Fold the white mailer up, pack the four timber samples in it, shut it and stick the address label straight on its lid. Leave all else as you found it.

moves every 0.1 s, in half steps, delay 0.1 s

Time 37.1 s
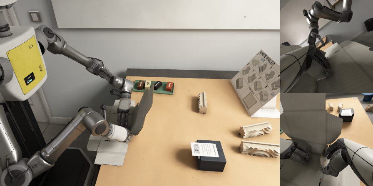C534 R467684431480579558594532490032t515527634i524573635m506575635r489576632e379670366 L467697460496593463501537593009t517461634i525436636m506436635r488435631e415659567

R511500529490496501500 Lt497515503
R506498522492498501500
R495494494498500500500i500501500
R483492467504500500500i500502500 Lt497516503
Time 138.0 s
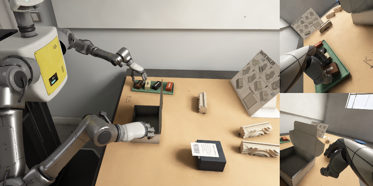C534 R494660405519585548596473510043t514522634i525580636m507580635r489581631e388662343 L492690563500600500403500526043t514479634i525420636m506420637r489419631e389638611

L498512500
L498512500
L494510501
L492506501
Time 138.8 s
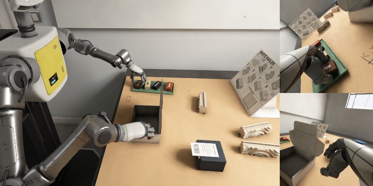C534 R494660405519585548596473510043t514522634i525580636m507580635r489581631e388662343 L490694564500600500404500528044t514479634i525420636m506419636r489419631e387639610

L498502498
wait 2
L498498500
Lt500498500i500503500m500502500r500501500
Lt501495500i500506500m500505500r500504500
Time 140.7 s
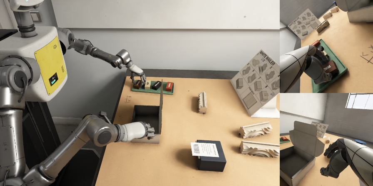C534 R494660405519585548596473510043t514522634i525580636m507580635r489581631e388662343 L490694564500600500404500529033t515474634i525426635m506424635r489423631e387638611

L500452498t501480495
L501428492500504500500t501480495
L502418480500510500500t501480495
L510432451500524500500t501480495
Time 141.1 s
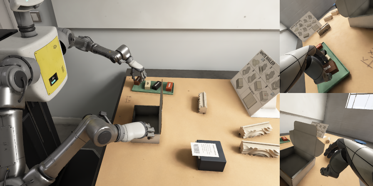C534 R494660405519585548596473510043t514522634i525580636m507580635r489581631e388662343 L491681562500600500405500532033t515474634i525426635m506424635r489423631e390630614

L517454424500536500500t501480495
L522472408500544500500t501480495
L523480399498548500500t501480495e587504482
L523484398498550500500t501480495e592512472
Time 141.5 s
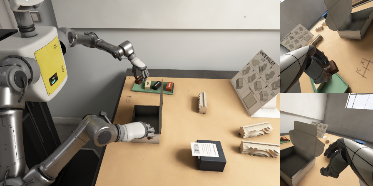C534 R495660405519586548596473510043t514522634i525580636m507580635r489581631e388662343 L495675544500600501419500558033t515474634i525426635m506424635r489423631e405627613

L523484396498550500500t501480495
L523484396498550500500t501480495
L523486396498550500500t501480495
L521488396498548500500t501480495
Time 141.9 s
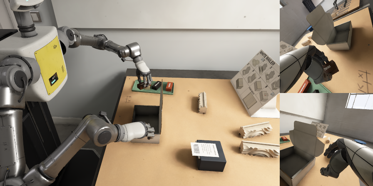C534 R494660405519586548596473510043t514522634i525580636m507580635r489581631e388662343 L500672523500600501444499583033t515474634i525426635m506424635r489423631e425630606

L516488394498544500500t501480495
L508490395498536500500t501480495
L500494394500530498500t501480495
L494496394500526498500t501480495
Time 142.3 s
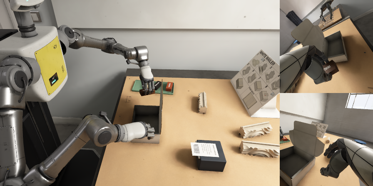C534 R495660405519586548596473510043t514522634i525580636m507580635r489581631e388662343 L502671501500600501470499595033t515474634i525426635m506424635r489423631e443633592

L491498396498524500500t501480495
L490500394498524500500t501480495
L490500394500522498500t501480495
L490498394500522498500t501480495
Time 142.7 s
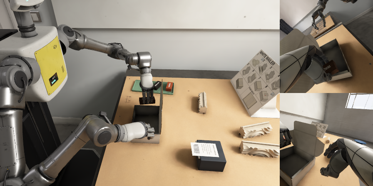C534 R494660404519586548596473510043t514522634i525580636m507580635r489581631e388662343 L501671478500600501487499599033t515474634i525426635m506424635r489423631e455637577

L489498397498522500500t501480495
L489500399498522500500t501480495
L489506403498520498500t501480495
L493528420498516498500t501480495
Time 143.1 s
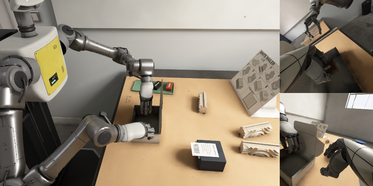C534 R494660404519585548596473510043t514522634i525580636m507580635r489581631e388662343 L499672457500600501502499600033t515474634i525426635m506424635r489423631e465638559

L495550442498512498500t501480495
L495568470498508500500t501480495
L495572492t501480495
L496566502t501480495
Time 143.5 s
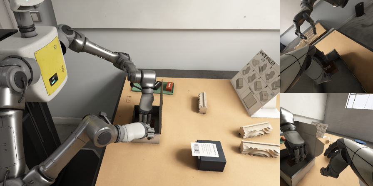C534 R494660404519585548596473510043t514522634i525580636m507580635r489581631e388662343 L498685448499600500509500600033t515474634i525426635m506424635r489423631e464644551

L498554504500498498500t501480495
L498542504t501480495
L498530502t501480495
L498516502t501480495
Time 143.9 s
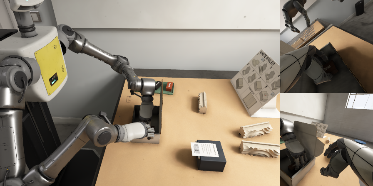C534 R494660404519585548596473510043t514522634i525580636m507580635r489581631e388662343 L498695449500600500508500600033t515474634i525426635m506424635r489423631e461648550

Lt501480495
Lt501480495
Lt501480495
Lt501480495
Lt501480495
Lt501480495
Lt501480495
L498496504t501480495
Lt501480495
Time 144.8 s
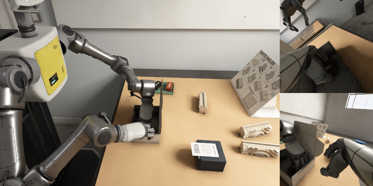C534 R494660404519585548596473510043t514522634i525580636m507580635r489581631e388662343 L498695449500600500508500600033t515474634i525426635m506424635r489423631e461648550

L498498502t501480495
Lt501480495
Lt500490498i499506499m500503499r500502500
Lt500499500i500501500m500501500r500501500
Lt500501500i500499500m500499500r500499500
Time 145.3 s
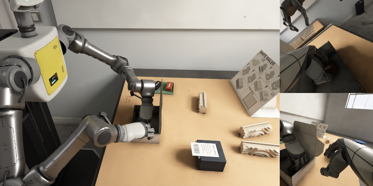C534 R494660404519585548596473510043t514522634i525580636m507580635r489581631e388662343 L498695449500600500508500600034t514475634i525425636m506424635r489423631e461648550

hold
Lt500500499i500499500m500498500r500498500
Li500499500r500498500
Lt499504500i500494500m500495500r500495500
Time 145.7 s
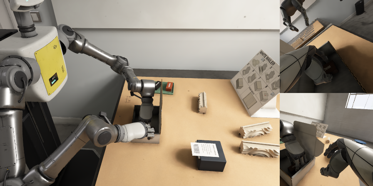C534 R494660404519585548596473510043t514522634i525580636m507580635r489581631e388662343 L498695449500600500508500600038t514477634i525424636m506422636r489421631e461648550

Lt499508500i500491500m500492500r500492500
Li500492500
hold
hold
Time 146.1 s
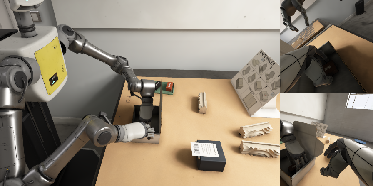C534 R494660404519585548596473510043t514522634i525580636m507580635r489581631e388662343 L498695449500600500508500600054t513484634i525415636m506414636r489414631e461648550

hold
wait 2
L498486502
L498464502
L498438500e514482501
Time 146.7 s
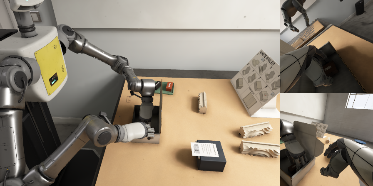C534 R494660404519585548596473510043t514522634i525580636m507580635r489581631e388662343 L498692449500600500508500600054t513485634i525415636m506414636r489414631e462647551

L498418500
L500416518500496500500
L502430546500490500500
L505452574500484500500
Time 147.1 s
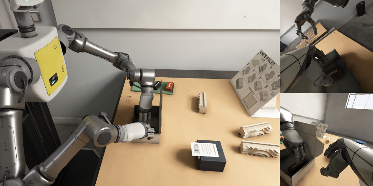C534 R494660404519585549596473510043t514522634i525580636m507580635r489581631e388662343 L499676453501600500505500600054t513485634i525415636m506414636r489413631e464641555

L507474594500480502500
L505488604500476502500
L506492606500474500500
L508494606500476500500
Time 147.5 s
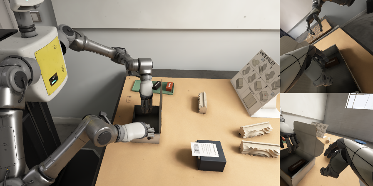C534 R494660404519585549596473510043t514522634i525580636m507580635r489581631e388662343 L500672473500600500488500599054t513485634i525415636m506414636r489413631e456639573

L507494604500476502500
L507492604500476502500
L505492604502476500500
L506494606502474500500
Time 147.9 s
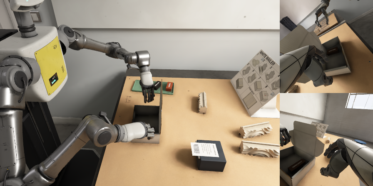C534 R494660404519585549596473510043t514522634i525580636m507580635r489581631e388662343 L502671495500600500471500596054t513485634i525415636m506414636r489413631e445635589

L505494604502470500500
L505496604500462500500e435484554
L505498604500456500500e432490548
L506500606502450500500
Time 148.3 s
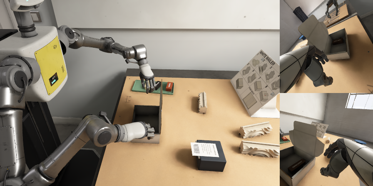C534 R494660405519585548596473510043t514522634i525580636m507580635r489581631e388662343 L504670517500600499446501584054t513485634i525415636m506414636r489413631e431631602

L505502604502448500500
L505502602502446500500
L505502602500444500500
L505502604502444500500
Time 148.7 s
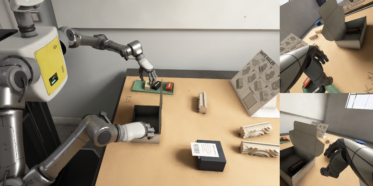C534 R494660405519585548596473510043t514522634i525580636m507580635r489581631e388662343 L505671539500600499418500558054t513485634i525415636m506414636r489413631e416629610

L505504604502444500500
L505506598502446500500
L504514588502450500500
L502526564502464500500
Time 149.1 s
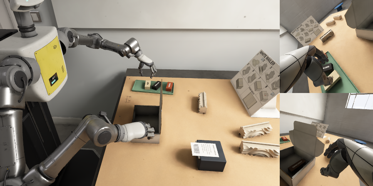C534 R494660405519585548596473510043t514522634i525580636m507580635r489581631e388662343 L507672560500600499403500523054t513485634i525415636m506414636r489413631e406629612

L501538532502482500500
L501534508
L498518498
hold
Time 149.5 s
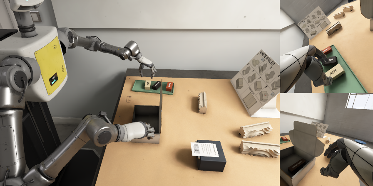C534 R495660405519585548596473510043t514522634i525580636m507580635r489581631e388662343 L507679564500600500401500515054t513485634i525415636m506414636r489413631e404633611

hold
hold
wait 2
L500498496
hold
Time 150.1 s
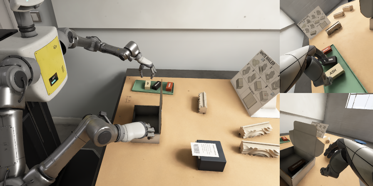C534 R494660405519585548596473510043t514522634i525580636m507580635r489581631e388662343 L507679564500600500401500515054t513485634i525415636m506414636r489413631e404633611

hold
hold
L500522504500498500500t500499501r500503500
L501546510500496500500t500494500i500503499m500502499
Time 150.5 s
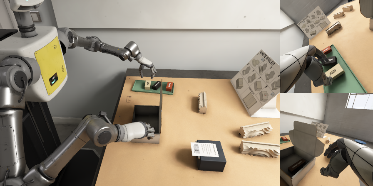C534 R494660405519585548596473510043t514522634i525580636m507580635r489581631e388662343 L507680564500600500401500514054t513485634i525415636m506414636r489414631e404634610

L501552510500496500500t500498500i500502500m500502500r500501500
L501544506t500497500i500502500r500501500
L498538502t500490499i499506500m500504500
L496530500t500501500i500501500m500501500
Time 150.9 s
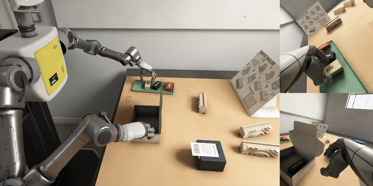C534 R494660405519585548596473510043t514522634i525580636m507580635r489581631e388662343 L508691566500600500401500513045t514479634i525418635m506417635r489416631e403640608

L492522499t500503500i500499500
L490514501i500497500
hold
hold
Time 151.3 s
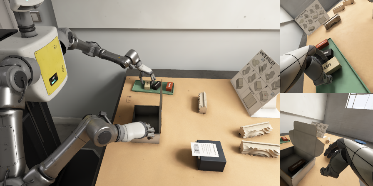C534 R494660405519585548596473510043t514522634i525580636m507580635r489581631e388662343 L506694566500600500401500513049t513481634i525417635m506417635r489416631e401642607

L498498498500498500500
hold
hold
L500498500t500498500i500501500m500502500r500502500
Lt501495500i500505500m500505500r500505500
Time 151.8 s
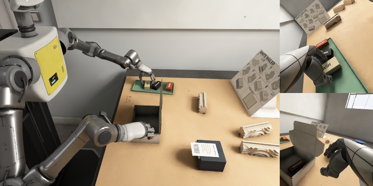C534 R494660405519585548596473510043t514522634i525580636m507580635r489581631e388662343 L506694566500600500401500512049t513482634i525417635m506417635r489417631e401642607

L502498498m500505500r500505500
Lt501496500i500505500m500505500r500505500
Lt501497500i500505500m500505500r500505500
L500498500t500497500i500505500m500505500r500505500
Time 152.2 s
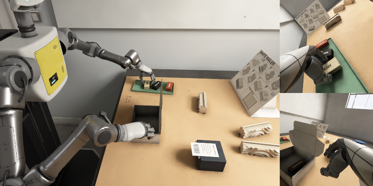C534 R494660405519585548596473510043t514522634i525580636m507580635r489581631e388662343 L507694566500600500401500512038t514476634i524422635m506423636r489423631e402642607

Lt500501500i500505500m500506500r500505500
Lt500496499i500501499m500501499r500504500
Lt501487498i500504499m500501499r500501500
Lt502478495i499507498m500503498r500502499
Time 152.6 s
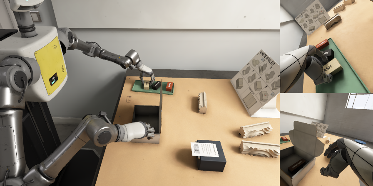C534 R494660405519585548596473510043t514522634i525580636m507580635r489581631e388662343 L507694566500600500401500512036t514477634i525426635m506426635r489427632e402642607

Lt502479495i499509498r500503499
Lt502480495i499511497m500507498
L498494498t501480495
L498474498t501480495
